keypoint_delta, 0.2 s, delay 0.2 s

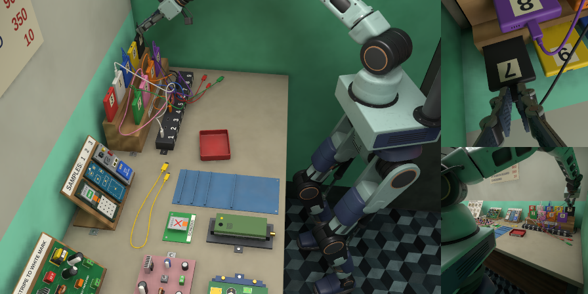R -284 813 1426, -76 65 7, -11 -3 -99, 11. Base. Camera 1044, 0 71 71, 100 0 0

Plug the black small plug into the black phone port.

R500501500501500511499500489 B500500500
